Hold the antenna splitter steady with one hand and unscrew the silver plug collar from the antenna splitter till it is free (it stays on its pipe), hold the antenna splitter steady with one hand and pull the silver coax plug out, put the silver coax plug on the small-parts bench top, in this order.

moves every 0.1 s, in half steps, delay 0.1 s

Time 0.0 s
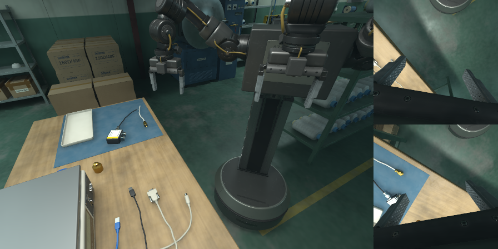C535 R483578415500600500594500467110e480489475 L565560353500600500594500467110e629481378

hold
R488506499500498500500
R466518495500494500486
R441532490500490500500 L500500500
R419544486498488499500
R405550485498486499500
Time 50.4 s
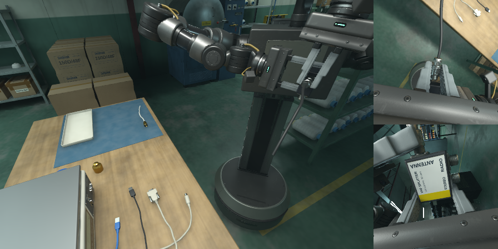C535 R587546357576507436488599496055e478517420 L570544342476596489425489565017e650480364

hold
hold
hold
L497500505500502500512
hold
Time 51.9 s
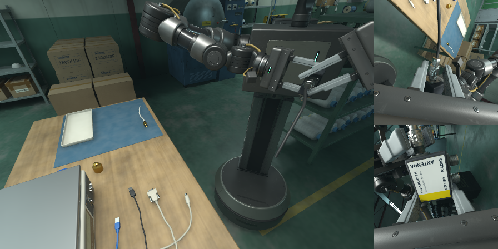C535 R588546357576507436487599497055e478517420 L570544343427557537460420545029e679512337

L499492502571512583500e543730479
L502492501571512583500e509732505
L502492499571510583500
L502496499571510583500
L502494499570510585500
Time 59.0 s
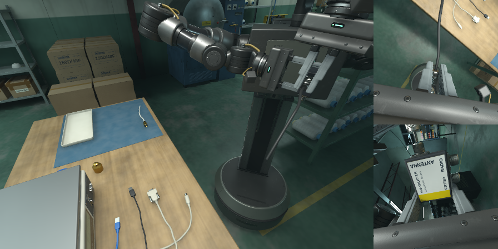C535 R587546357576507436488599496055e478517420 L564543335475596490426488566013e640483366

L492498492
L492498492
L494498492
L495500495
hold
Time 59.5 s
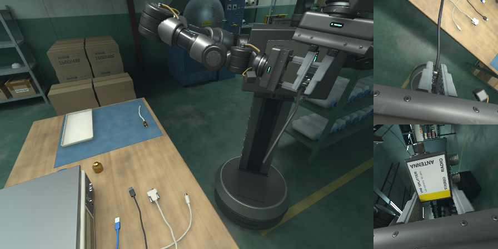C535 R587546357576507436488599496055e478517420 L562543332475596490426488566013e637484367

hold
hold
R478510504511502499500 L502498501
R452520510524504496500
R423532516536506495500
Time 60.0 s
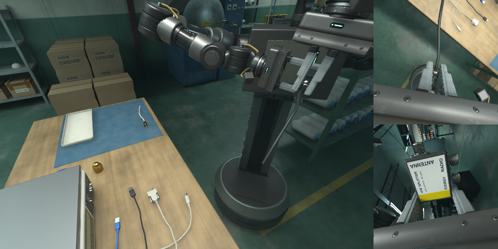C535 R583548358576511435489599505055e476516425 L562543332475596490426488566013e637484367

R403540521547510494500 L497500503
R387548525554512492500e458496611 L494504507503502503500
R381554526558514491500e459506613 L487510511507502506500
R377556527560516493500e469510608 L477520515512504509500
R375556526560520493500e478510596 L467528522517504513500
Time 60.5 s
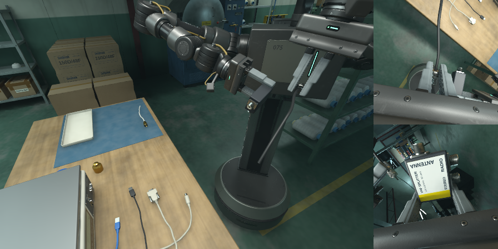C535 R555561364571535439500587550055e466516452 L559545334472596494427483566013e638486365

R373556526559524495500e484512583 L459534530522506518500
R375556526559526495500e488512567 L453538535525508521500
R375554526557528497500e494510554 L451540536527508522500
R373554526554532498500e497506541 L449542536527508522500
R372554528552534500500e500502529 L449540536527508524500
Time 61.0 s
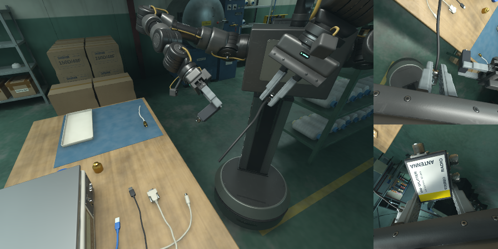C535 R522575372560561448520551583055e463519469 L547555343457589517436457564013e639499353

R372554528552536500500e502496515 L449538536527508524500
R372552528551538501500e503490503 L451538536527508522500
R372552528551540503500 L451538536527508522500
R370552529548544507500 L451540536527508522500
R370552529545546508500 L451538536527508522500
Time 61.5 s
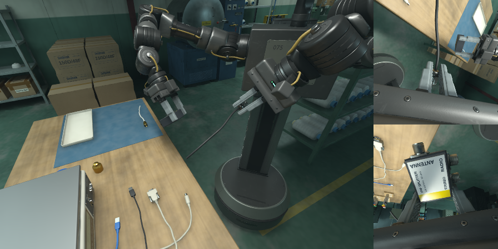C535 R490589380544581461551513585055e464517470 L534565353443572540451432554013e637518344

R370550529541546509500 L451536536527508522500
R370552529541548511500 L451538536527508522500
R370554529538550512500 L451538534527508522500
R372556528535550516500 L454536533527508522500
R372558528533550517500 L456536534525506521500
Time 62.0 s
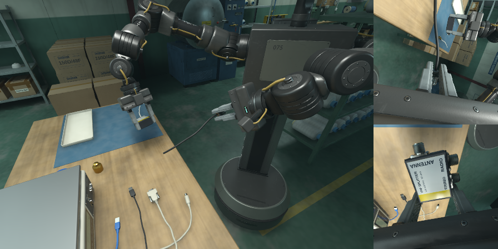C535 R457603388524594477582492556055e465514459 L521575362436548560469413538013e630540343

R372558528528550518500 L456534532525506521500
R372558530528552520500 L461530529522506518500
R376558529528550520500 L467524524519506515500
R394560525524544519500 L476518518513504512500
R418560519519534515500 L484514512510502509500
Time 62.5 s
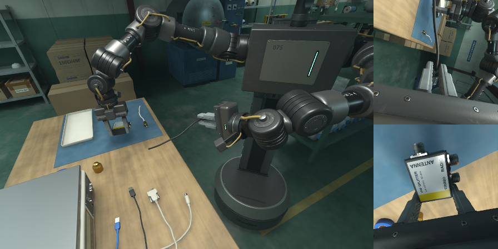C535 R426618395505600495599496514055e466523442 L512582369434527570484404522013e622555348

R450558509511520511500 L492506508
R474552503506510508500e507532460 L498502506504500501500
R492538500e509506473 L502498501
R500522500e508498479
R502508499e503500488
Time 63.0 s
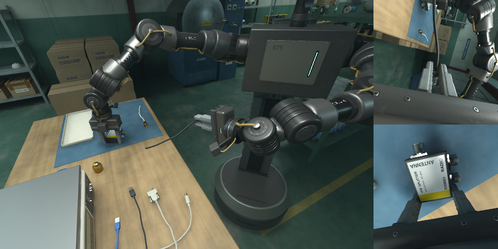C535 R419630397499600500600501504055e467530433 L511583370433523571486403519013e620558349

Re502498492
hold
hold
R502498501
hold
hold
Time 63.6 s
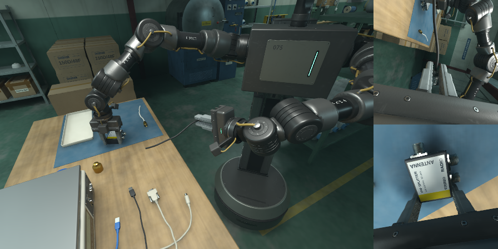C535 R419630397499600500600501504055e468529433 L511583370433523571486403519013e620558349

R502500501501500498518
hold
hold
hold
R500498500
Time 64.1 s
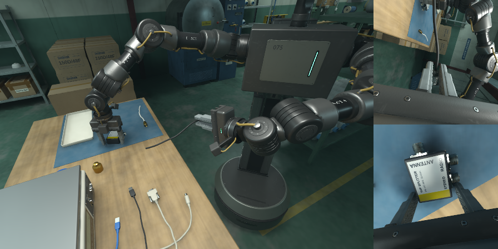C535 R419630397500600500600500504073e468529432 L511583370433523571486403519013e620558349

hold
R500486500
R500464500
R504434499500498500500
R511408499498494499500
R532402498492480498500
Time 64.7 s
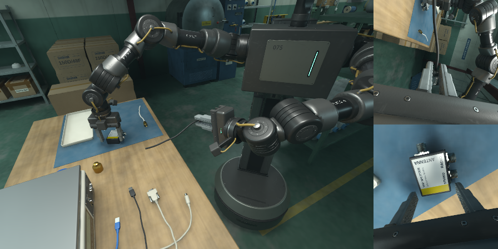C535 R419621397500600500600500505073e469521434 L511583370433523571486403519013e620558349

R560418493485460494500
R583436493479444492500
R591450492477438492500
R594454490477436492465
R594456490474436495500
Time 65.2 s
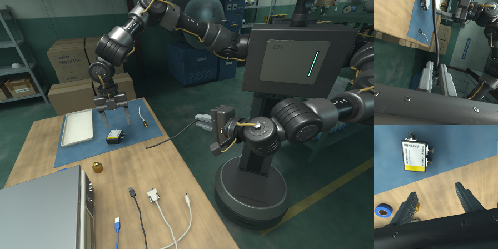C535 R437603395507599486589500545073e471504452 L511583370434523571486403519013e620558349

R596454489472436497500
R596454491471438498500
R594454490469440500500e510476561
R592454490468440504500
R594454488465442505500
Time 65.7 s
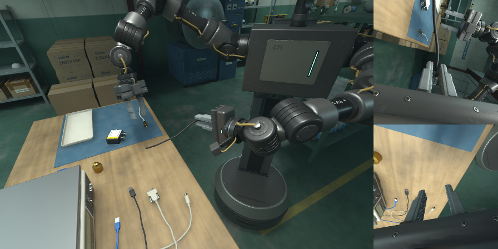C535 R461591392520593468553517583038e474496468 L511583370433523571486403519013e620558349

R592454488462444508500
R594454490462444510500
R593452492461444512500
R594450490461446512500
R592450490458448516500
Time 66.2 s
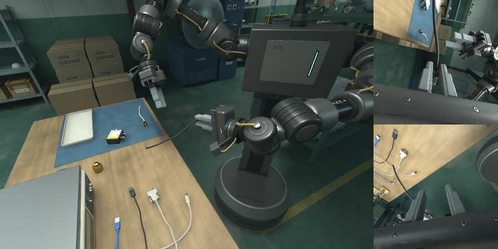C535 R485579389531582453504549587038e475496482 L511583370434523571486403519013e620558349

R592454490458450518500e503506536
R594456488455452519500e501510527
R589476478463460515500e492512500
R574508464475474510500
R555534457489488503500
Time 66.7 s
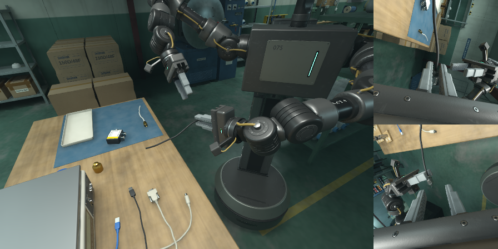C535 R508570385541569441464572559038e474498484 L511583370433524571486403519013e620558349

R536542458496496501500
R520532470
R509516488
hold
hold
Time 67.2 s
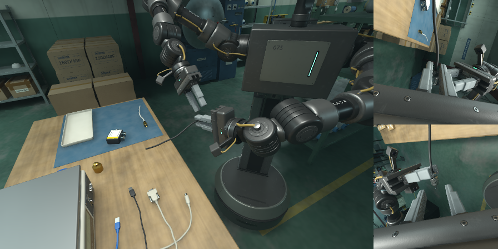C535 R515577378542568440461574555038e472499474 L511583370433523571486403519013e620558349

R498500499
hold
hold
hold
R500498500
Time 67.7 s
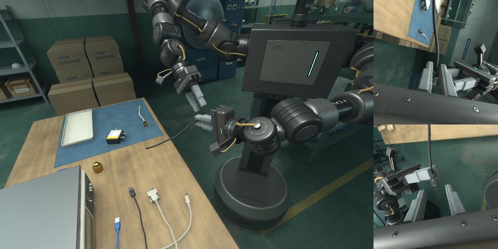C535 R514577378542568440461574555038e472499474 L511583370433523571486403519013e620558349

hold
R501500498
hold
R500500500
R501500498
R506510491
R515520481
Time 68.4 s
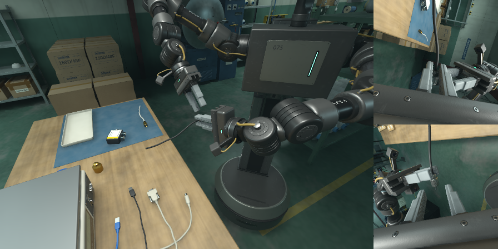C535 R514577377542567440461574555038e472499473 L511583370433523571486403519013e620558349

R519526476
R517524476
R513518483
R511514489
hold
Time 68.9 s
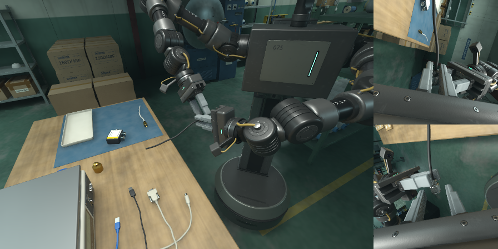C535 R518583372542568440461574556038e472500463 L511583370433523571486403519013e620558349

hold
hold
R502500501500500500462
hold
hold
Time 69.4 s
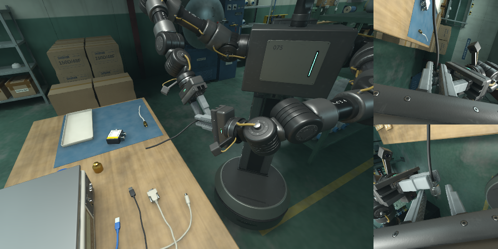C535 R519584371542568440462574555024e472500462 L511583370433523571486403519013e620558349

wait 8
R501498502
hold
hold
hold
L500500500500500500527
hold
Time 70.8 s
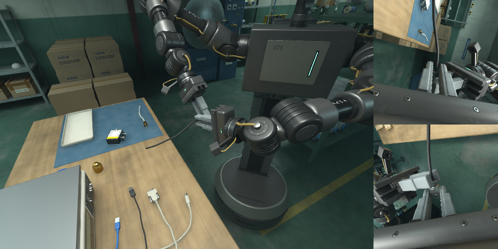C535 R519583371542568440461574556017e472500462 L511583370433523571486403519013e620558349

hold
R500500500
hold
hold
R497500505 L505498495
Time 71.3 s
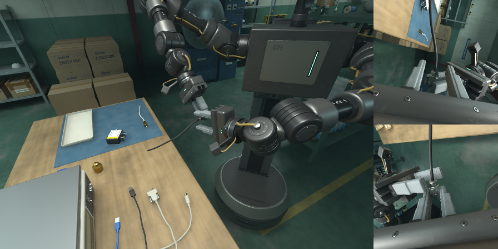C535 R519583371542567440462574555017e472500462 L511583370433523571486403519040e620558349

R488500515 L513496489
R475506522504502501500 L522492479
R463516523512506503500 L529488469
R454526517521510506500 L535486464
R454532508529514508500 L538488460
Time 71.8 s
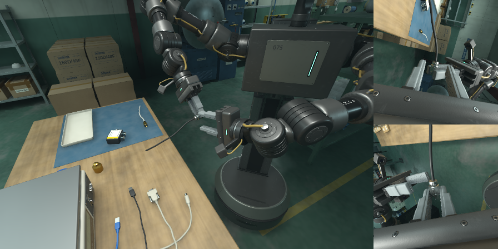C535 R513586376540571442462570560017e472500466 L515581365433524571486403519040e625556345

R456536501533518509500 L535490464500502500500
R457538499533518509500 L532490467
R457536499533518509500 L525490476
R456534501531518508500e520488443 L517492482
R459534499530518510500e512500447 L511496489
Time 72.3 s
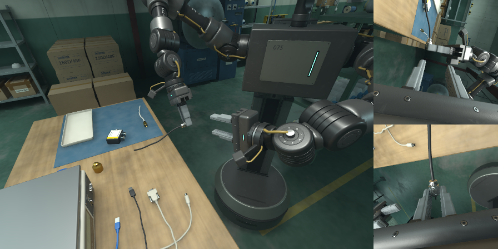C535 R501595376527587460469548582017e477494452 L523579357434524571486403519040e630554342

R458536501530520512500e508510448
R459534499529520514500e509512444
R457534499527520516500e509514442
R457534499527520516500e510518441
R458534501527520516500e510522439
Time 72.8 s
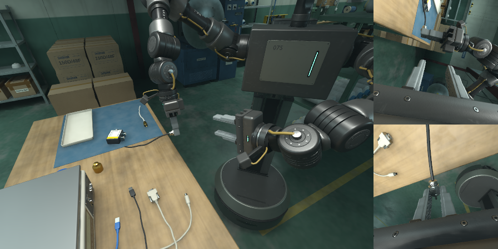C535 R490604376512597480481522596017e479497438 L524578355434524571486403519040e631553342

R452544500527520514500e502538440
R446560500525518513500e490562444
R446574502518514509500e483572456
R454578502e481568470
R466570501501502502500
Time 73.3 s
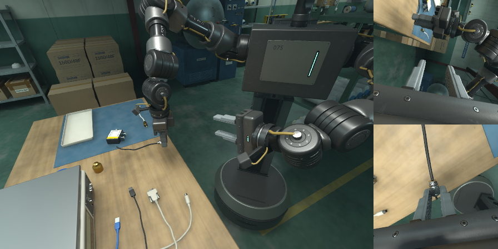C535 R478619376501600500495500600017e477512426 L524578355434524571486403519040e631554342

R481556501 L501498502
R492540500
R498528499
R500514500
hold
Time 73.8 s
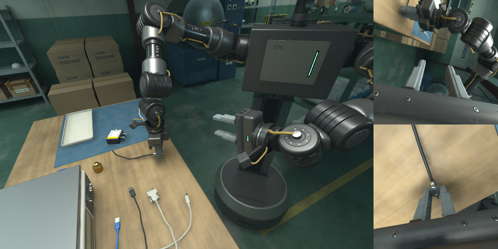C535 R474631376500600500495500600017e475519423 L524578355434524571486403519040e631553342

hold
hold
hold
hold
hold
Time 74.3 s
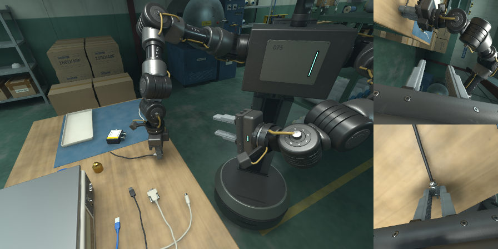C535 R474631376500600500495500600017e475519423 L524578355434524571486403519040e631553342

R500500500500500500523
hold
hold
hold
R502496501
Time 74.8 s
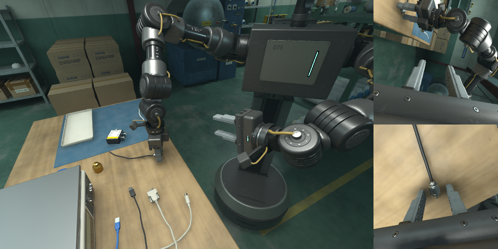C535 R474631376500600500495500600040e475519423 L524578355434524571486403519040e631553342

R502480501
R502462501
R504442501
R509428505
R516418510
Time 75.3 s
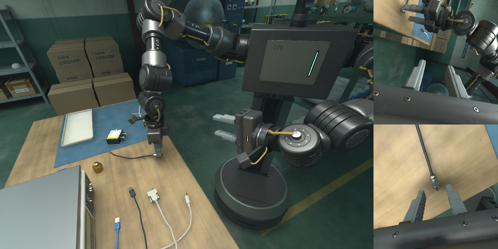C535 R475620377500600500495500600040e476511427 L524578355434524571486403519040e631553342

R523420515
R523428515
R520442512e503472528
R514456508e496490524
R511468505e495494517
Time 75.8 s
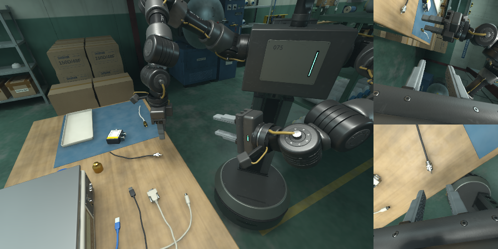C535 R480603380500600500495500600040e478502435 L524578356434524571486403519040e631554342

R505482503
hold
hold
hold
hold
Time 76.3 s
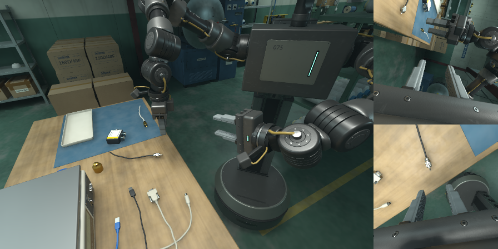C535 R480601380500600500495500600040e478501436 L524578355434524571486403519040e631553342

hold
hold
hold
hold
hold
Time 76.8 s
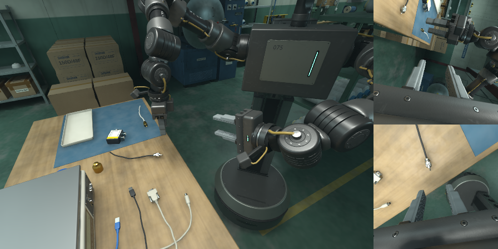C535 R480601380500600500495500600040e478501436 L524578356434524571486403519040e631553342

hold
hold
hold
hold
hold
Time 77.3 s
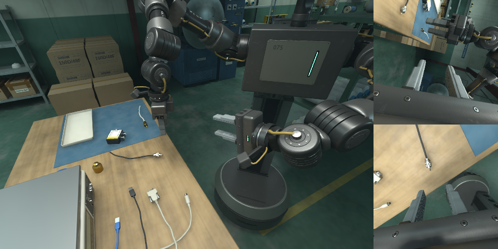C535 R480601380500600500495500600040e478501436 L524578356434524571486403519040e631553342

done
